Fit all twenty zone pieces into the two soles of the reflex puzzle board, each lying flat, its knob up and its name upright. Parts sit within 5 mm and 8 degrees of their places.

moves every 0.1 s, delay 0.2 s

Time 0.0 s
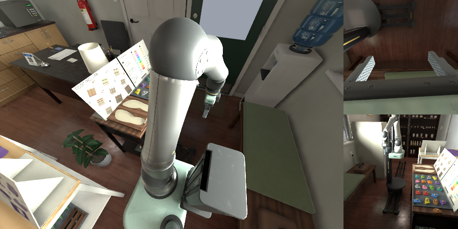C551 R553627363500600500533500594110e505521302 E429552

hold
E508500
E528501
E557502
E589503
E616503
E638504
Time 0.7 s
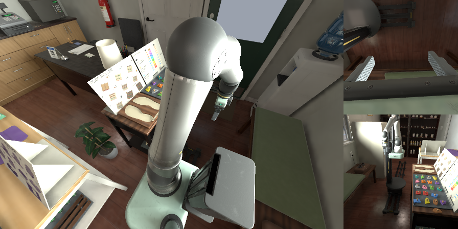C552 R571627354500600500547500588110e515521301 E438552

E650504
E653505
E646504
E631504
E606503
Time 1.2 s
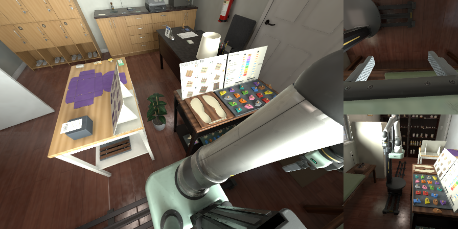C553 R635626272500600500595500531110e558521273 E482553

E575502
hold
hold
hold
hold
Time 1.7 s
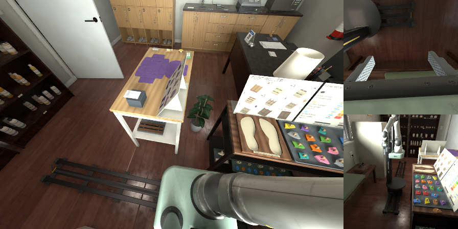C554 R638626206500600500599500484110e570520243 E509554

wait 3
B500499499
B500494494
B499485485
B499475476
B500466467
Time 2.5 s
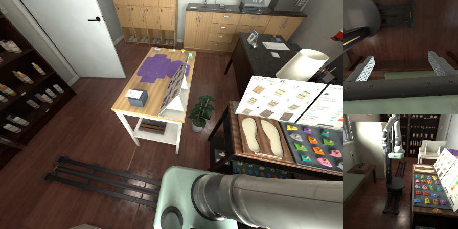C554 R638626205500600500598500483110e570520242 E510554

B500458459
B501451453
B504445447
B507440443
B509437440
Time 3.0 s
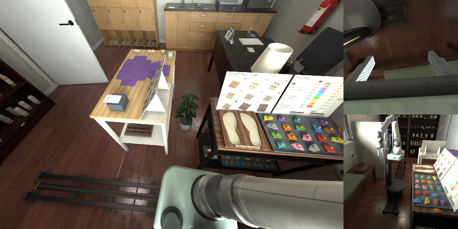C554 R638626205500600500598500482110e570520242 E510554

B512435438
B516435437
B519438438
B521442441
B522446445
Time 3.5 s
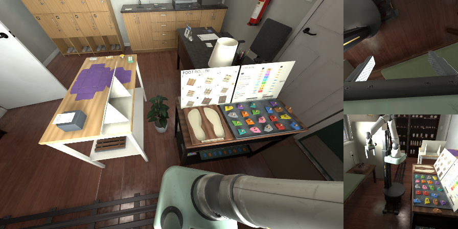C554 R637626205500600500598500483110e570520242 E510554

B521452451
B520460457
B519468464
B515476472
B510484481
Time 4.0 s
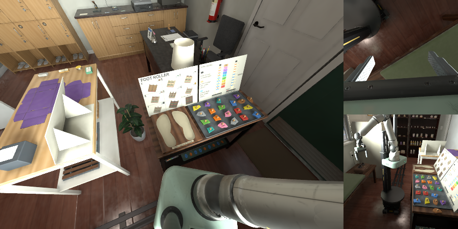C554 R637626205500600500598500483110e570520242 E510554

B504494490
hold
hold
hold
hold
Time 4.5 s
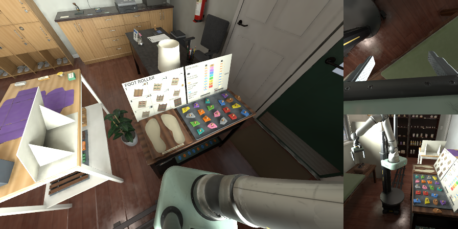C554 R638626205500600500598500483110e570520242 E510554

hold
R502501507500500500460
R505503517500500500460
R508505530500499500460
R511506541500499500460
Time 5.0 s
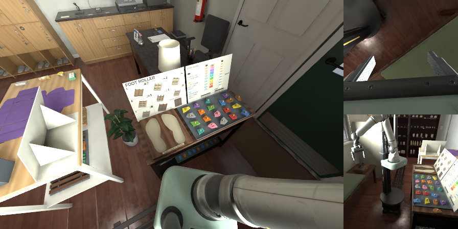C554 R638626206500600500598500482092e570520242 E510554

R513508550500498500473
R513509556500496500500
R512510559500496500500
R510509559500496500500
R507509559501496500500
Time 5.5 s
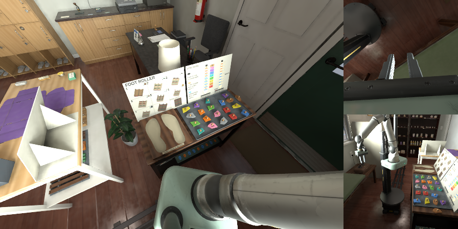C554 R644630230500600500599500486025e572520248 E510554

R502509560501496500500
R498510560500496500500
R494510559500496500500
R490509558501496500500
R486509558501496500500
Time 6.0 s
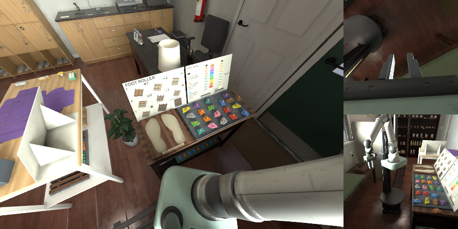C554 R647635263500600500600500494025e576522255 E510554

R483509557500496500500
R480509556500495500500e503502514
R476509554501495499500
R473509553501496500500
R469510552500496500500
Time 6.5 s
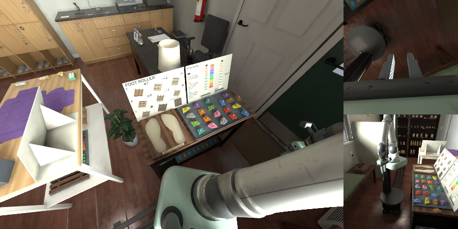C554 R639641295500600499600500502025e578523264 E510554

R467510549500496500500
R463509547501496500500
R461509545501496500500
R459510542500496500500
R456510540500496500500
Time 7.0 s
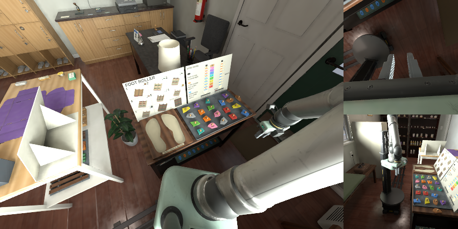C554 R621646323500600500600500510025e577525275 E510554

R453510538500496500500
R452510535500496500500
R451511532501496501500
R450513529501496501500
R456517526
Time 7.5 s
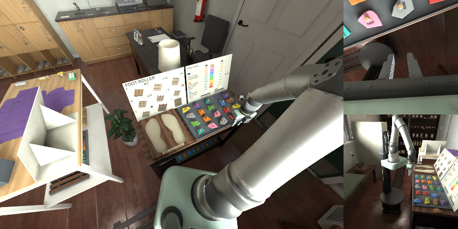C554 R597652345501600499598499517025e573527288 E510554

R465520521500499500500
R479520512
R491517505
R498510501
hold
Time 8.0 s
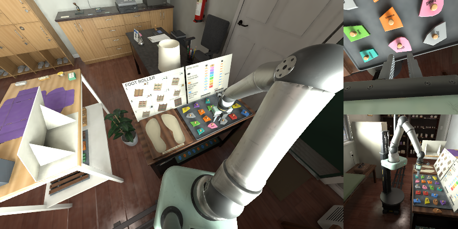C554 R576661357500600500598500521025e568532301 E510554

hold
hold
R501508500
R501517501
R500520502
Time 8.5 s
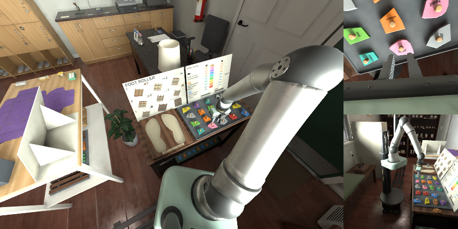C554 R575664358500600500598500521025e569533303 E510554

R500519501
R501516500
R500512500
R500509500
R500508500
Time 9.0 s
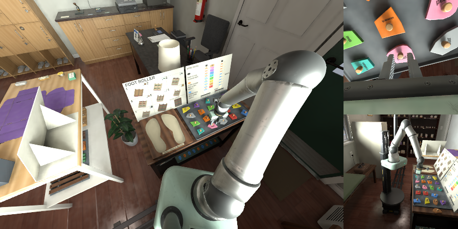C554 R576674358500600500598500521025e571539309 E510554

R500505501
R500503500500499500475
hold
hold
hold
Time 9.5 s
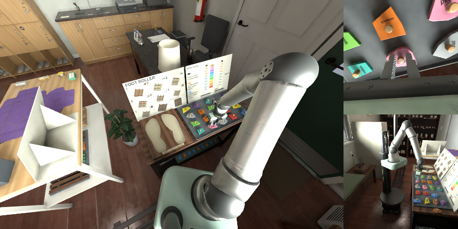C554 R575677358500600500598500522012e571541312 E510554

R500499500
R500493500
R499484500
R494473501
R485466501e490482479
R467472503e482485485
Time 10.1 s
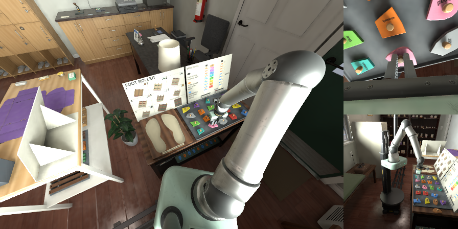C554 R575672358500600500598500522011e571539309 E510554

R450484504e475490496
R441494505e472495503
R440498504
R440500504
R440500505
